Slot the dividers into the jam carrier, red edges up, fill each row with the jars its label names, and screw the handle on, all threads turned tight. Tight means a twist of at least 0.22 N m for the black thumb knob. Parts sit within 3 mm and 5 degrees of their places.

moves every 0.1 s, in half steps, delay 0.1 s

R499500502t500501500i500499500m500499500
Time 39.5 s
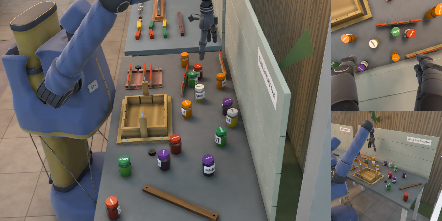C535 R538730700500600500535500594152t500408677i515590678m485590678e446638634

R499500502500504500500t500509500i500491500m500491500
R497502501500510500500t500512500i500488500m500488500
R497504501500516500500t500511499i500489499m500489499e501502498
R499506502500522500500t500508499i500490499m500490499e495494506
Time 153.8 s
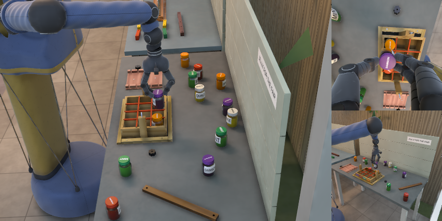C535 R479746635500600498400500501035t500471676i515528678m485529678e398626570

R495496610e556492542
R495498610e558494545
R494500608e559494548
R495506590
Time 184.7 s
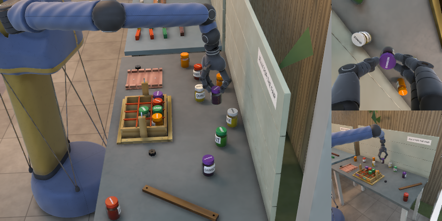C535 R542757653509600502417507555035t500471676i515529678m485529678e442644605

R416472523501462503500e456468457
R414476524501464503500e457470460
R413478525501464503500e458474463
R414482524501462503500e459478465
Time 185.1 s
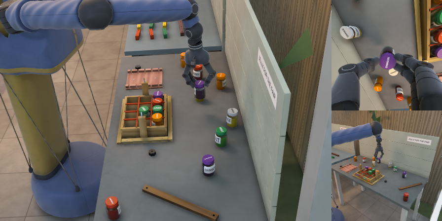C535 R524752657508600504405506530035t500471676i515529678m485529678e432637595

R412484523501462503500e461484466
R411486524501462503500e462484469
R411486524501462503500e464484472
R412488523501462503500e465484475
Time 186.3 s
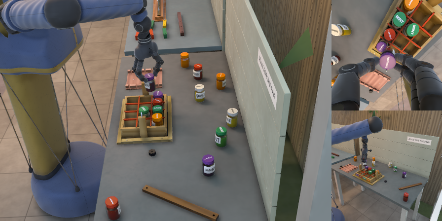C535 R467746670502600508415506448035t500471676i515529678m485529678e409626577

R472512509501484503500e497508496
R489510504e501506498
R498506504
hold
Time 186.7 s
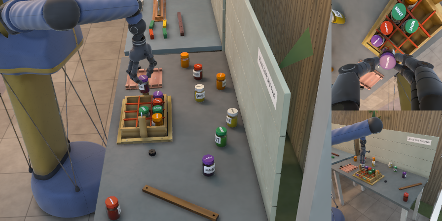C535 R461749671500600508420505440035t500471676i515529678m485529678e408627576

R498498504500498500500
R499498502
R499498502500500500500
hold
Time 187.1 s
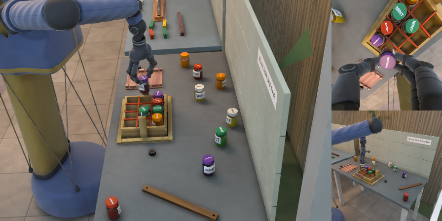C535 R461749671500600508420505440035t500471676i515529678m485529678e408627577

hold
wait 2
R498518504
R498540504
R498550504
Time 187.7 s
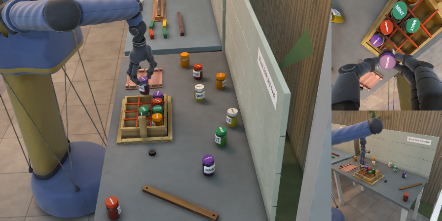C535 R461752671500600508420505440035t500471676i515529678m485529678e409629577

R498550504
R498548504e514526502
R498546504
R498544504
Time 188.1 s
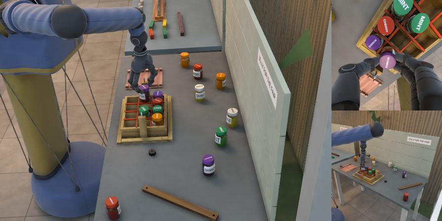C535 R461764671500600508420505440035t500471676i515529678m485529678e413636577

R496544503
R499532502
R499518502t500510498i500492498m500492498
R498508504t500503499i500497499m500497499
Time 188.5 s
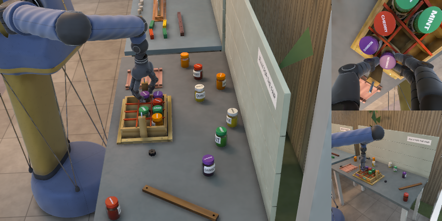C535 R461772671500600508420505440035t500471676i515529678m485529678e415642577

Rt500499500i500501500m500501500
Rt500498500i500502500m500502500
R499500502t500498500i500503500m500503500
Rt500498500
hold
hold
Rt500499500
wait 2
R499480502
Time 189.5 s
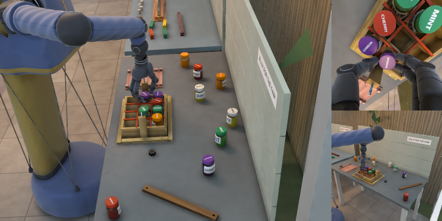C535 R461773671500600508420505440043t500466676i515532678m485533678e415643577

R500462500t500496500i500504500m500504500e489472499
R512458488
R530464474
R553474452497500501500
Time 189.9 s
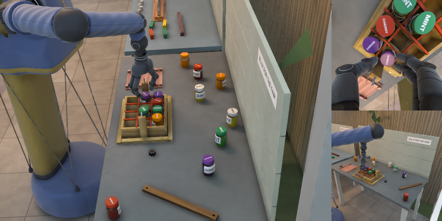C535 R462766670500600508420505440049t500463677i515535678m485535678e413638577

R570482436e492486498
R578488428496500498500
R579494427496500498500
R577500426496500500500
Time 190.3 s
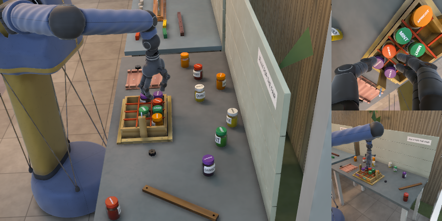C535 R477762657500600507420504440051t500462677i515536678m485536678e411635576

R579502427e513498510
R579502427496502498500
R579502427495500497500
R579506427
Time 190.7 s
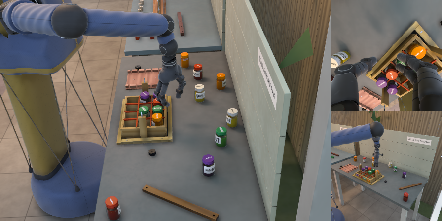C535 R495762641499600506420503440051t500462677i515536678m485536678e413635578

R579506427496500498500e531504523
R579504427495502497500
R578504428
R578506428495500497500
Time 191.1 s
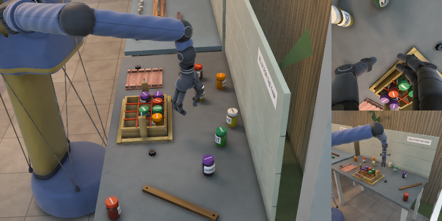C535 R513763624499600503420501440051t500462677i515536678m485536678e420637582

R579506427
R581504427496500500500
R577504430494500499500
R566504440
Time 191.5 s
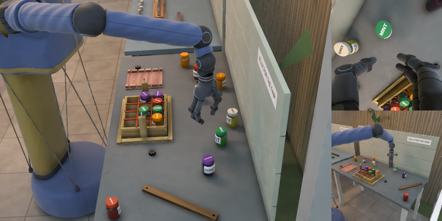C535 R531764608499600502420500440051t500462677i515536678m485536678e430641591

R551502453
R533502471e525530523
R517502488496500498500e515526511
R504502495
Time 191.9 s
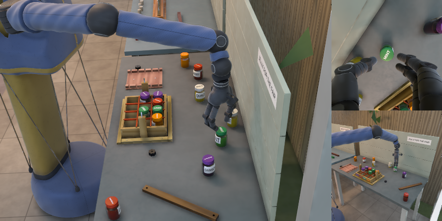C535 R543765597499600501420500440051t500462677i515536678m485536678e438646599

hold
hold
R499510502
R499524502
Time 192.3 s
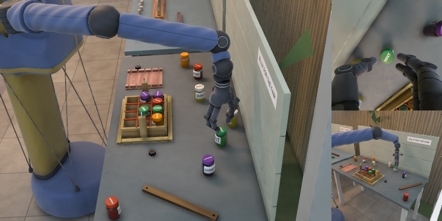C535 R544766596500600499420499440051t500462677i515536678m485536678e438647600

R499532502
R500530500t500504500i500496500m500495500
R497524501t500505500i500495500
R496516503t500505500i500495500m500495500
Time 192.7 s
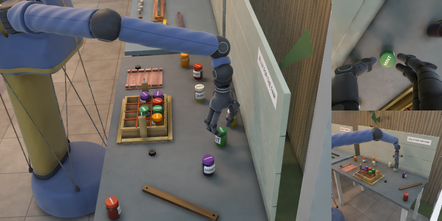C535 R544772596500600499420499440050t500463677i515536678m485536678e439651600

Rt500502500i500498500m500498500
Rt500506499i500495499m500495499
R499498502t500509498i500493499m500493499
Rt500512497i500491498m500490498
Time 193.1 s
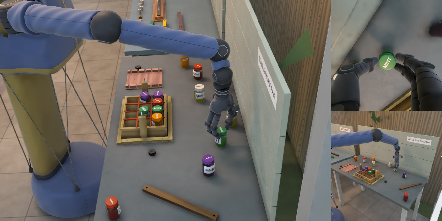C535 R544774596500600499420499440040t500468676i515531678m485531678e439652600

Rt500512496i500491497m500490497
Rt500514496i500490497m500489497
Ri500490498
hold
Rt500509498i500494499m500492498
R499494502
R496478503
R492458507
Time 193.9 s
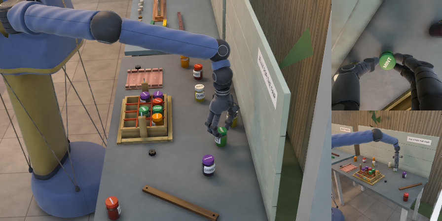C535 R544774596500600499420499440036t500470676i515528678m485529678e440652600

R475434515t500511497i500492498m500491498
R453420524
R434422533t500513496i500491497m500490497
R419438541i500490497m500489497
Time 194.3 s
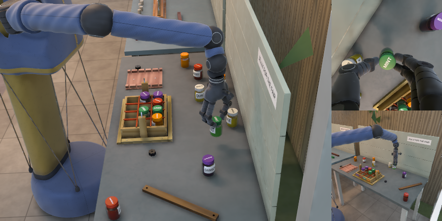C535 R537759599500600499420500440036t500470676i515528678m485529678e433643594

R409454543
R405464548t500513496
R402474549e437476455
R401480551e441478461
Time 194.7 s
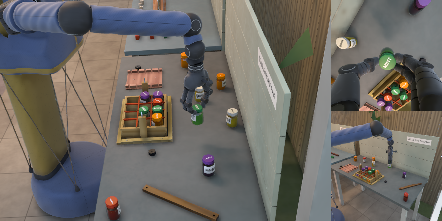C535 R517750608501600498420500440035t500470676i515528678m485529678e418634581

R401486551
R401490551
R399492550
R399492550e448498469
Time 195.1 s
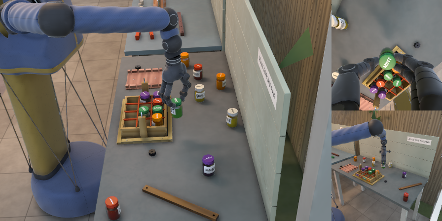C535 R496748618501600499420500440035t500470676i515528678m485529678e404631572

R399492550e451498473
R399494550e454498476
R399496550e454498476
R399498550e457502478
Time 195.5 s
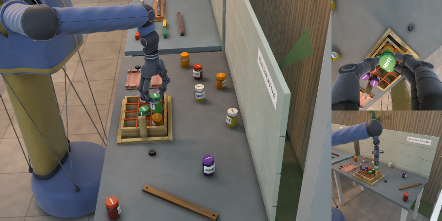C535 R474746628501600499420500440035t500470676i515528678m485529678e393630565

R401498551e461504479
R404500550e467504485
R416504542e475504488
R435510534e485506491
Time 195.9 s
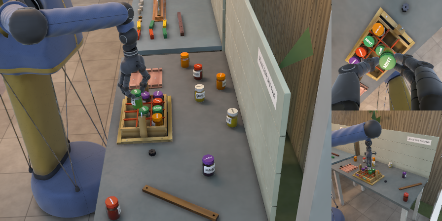C535 R452746637501600499420500440035t500470676i515528678m485529678e384630561

R462512520e494508495
R484512510e496508494
hold
R498500504
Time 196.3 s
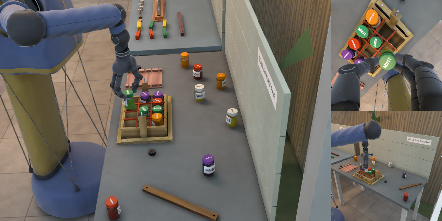C535 R445749640500600499420500440035t500470676i515528678m485529678e382631560

hold
hold
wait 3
R499518502
R499538502
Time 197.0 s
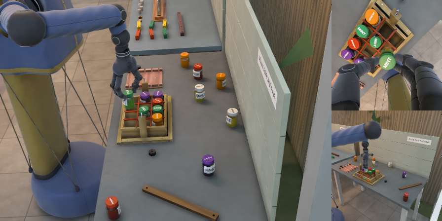C535 R446750640500600499420499440035t500470676i515528678m485529678e383632560

R499550502
R499550502e511526496
R496548503e512524499
R498546504500500500500e512524499
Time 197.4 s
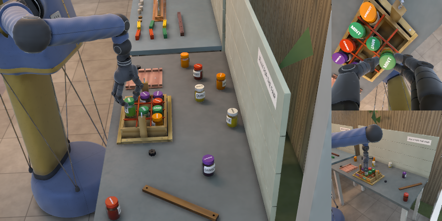C535 R446761640499600499420499440035t500470676i515528678m485529678e386637560

R499546502
R497544501
R498530504
R498518504t500510497i500493498m500492498
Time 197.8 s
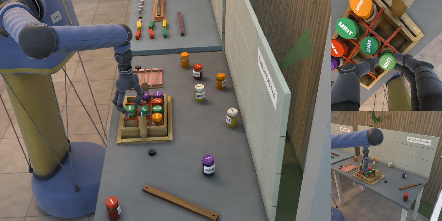C535 R445771640499600499420499440035t500470676i515528678m485529678e389643560

Rt500503499i500498499m500497499
Rt500499500i500501500m500501500
Rt500498500i500502500m500502500
Rt500497500i500503500m500503500
Rt500498500i500502500
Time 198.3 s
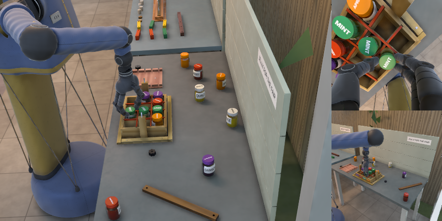C535 R445772640499600499420499440040t500468676i515530678m485531678e389645560

hold
hold
R499482502i500501500
R500462504t500496500i500505500m500504500
R507448512e497468505
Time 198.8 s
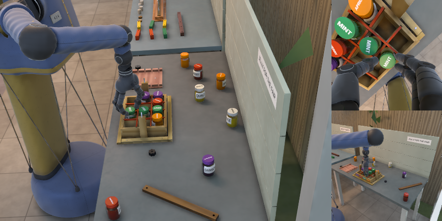C535 R445770640499600499420499440043t500466677i515532678m485533678e389644560

R518446524t500496500e515462516
R537462544e544470528
R555484561e576482545
R565498573e590488553
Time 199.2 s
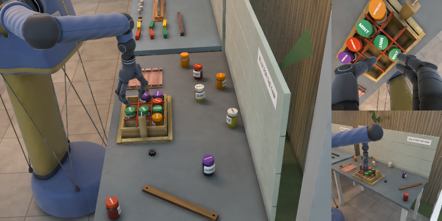C535 R451760647500600499420500440052t500462677i515536678m485536678e393637563

R569502579e592494559
R570504582e590500562
R570504582e587502565
R570504582e581502567
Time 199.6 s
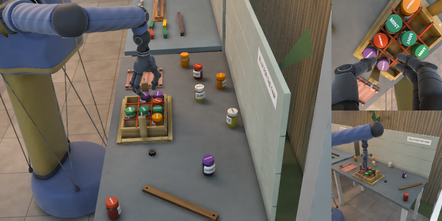C535 R466761664499600499420499440052t500462677i515536678m485536678e413635578

R571504580e576504569
R569504579e570504568
R569504579
R571504580
